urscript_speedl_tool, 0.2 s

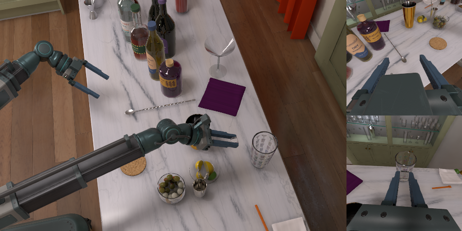R 144 1164 644, 87 48 10, 13 -1 -99, 22. L -329 1184 903, 79 56 -26, -31 0 -95, 80. Camera 1343, -4 84 54, 100 5 0

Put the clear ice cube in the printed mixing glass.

speedl(in_tool([0.070, 0.018, 0.097, 0.00, 0.08, 0.04]), a=5) # right
rq_move(202) # right
speedl(in_tool([0.000, 0.000, 0.000, 0.00, 0.00, 0.00]), a=5) # left
rq_move(0) # left
